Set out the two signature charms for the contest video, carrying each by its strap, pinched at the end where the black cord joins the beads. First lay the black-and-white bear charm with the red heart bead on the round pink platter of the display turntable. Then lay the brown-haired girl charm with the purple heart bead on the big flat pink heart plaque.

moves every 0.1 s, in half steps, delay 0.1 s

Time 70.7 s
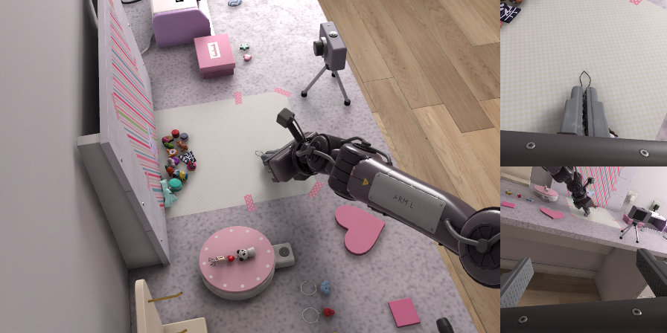C549 R676673410401514509503457590110e755650332 L501714439450565557575500566002e573643337

hold
L503496497501498502500
L503492497501496502500
L503488497501494502500
L503484497503490503500
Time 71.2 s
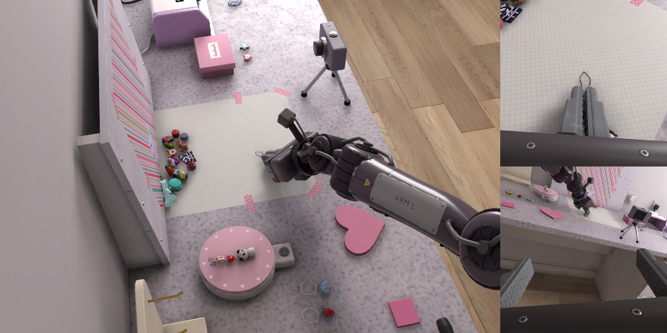C549 R676673410401514509502457590110e755650332 L502714439448564557574500567002e573643336

L509478498503484503500
L513474497504482505500
L517476496504482505500
L519478494504484505500
L520478496504486505500e520512499
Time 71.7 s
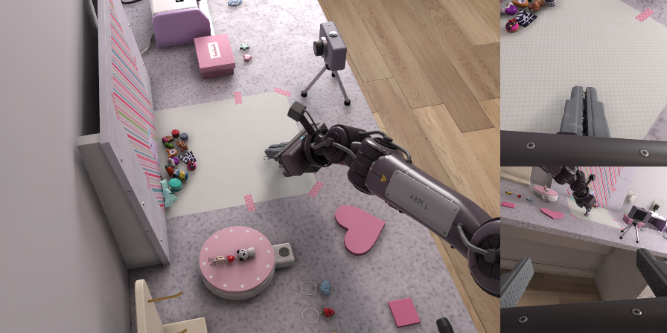C549 R676673410401514509502457590110e755650332 L504709439439561551564500577002e576645334

L523482496503488503500
L526480496503490503500
L526478496501492504500
L523476496
L520470496
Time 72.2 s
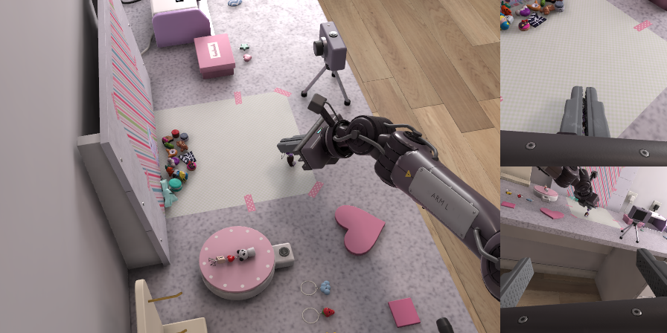C549 R676673410401514509503457590110e755650332 L510704438432558546556500583002e580648332

L515466495
L509468498
L504476499
L504484499
L502490499
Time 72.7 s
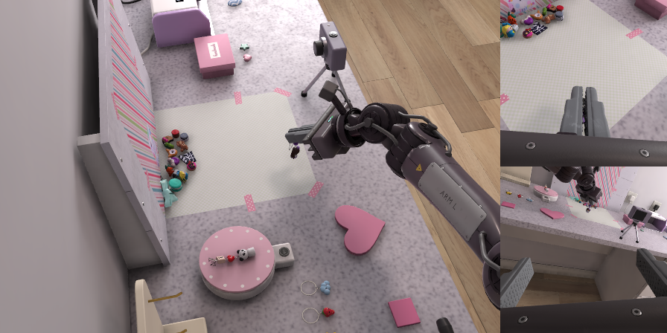C549 R676673410401514509503457590110e755650332 L513696437432558545555500583002e579647329

hold
hold
L502498499
hold
hold
